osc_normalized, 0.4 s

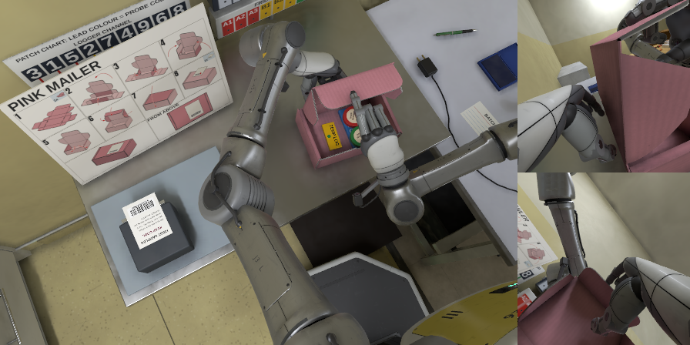R 532 -29 177, 99 -6 -10, 11 24 96, 42, tips 12 11 134, 16 92 135, 7 47 80, -11 44 71. L 621 -26 57, -36 -15 -92, 2 98 -17, 39, tips 12 -13 134, 16 -89 135, 7 -47 80, -11 -44 71. Base. Camera 260 298 975, 26 -10 -96, -37 -93 0

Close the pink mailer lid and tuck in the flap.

[-0.058, 0.035, 0.067, 0.015, 0.227, 0.001, 0.24, 0.000, 0.000, 0.000, 0.001, -0.010, 0.000, 0.000, 0.000, 0.000, 0.000, 0.000, 0.000, 0.000, 0.000, 0.000, 0.000, 0.000, 0.000, 0.25, 0.000, 0.000, 0.000, 0.000, 0.000, 0.000, 0.000, 0.000, 0.000, 0.000, 0.000, 0.000, 0.000, 0.000, 0.000]
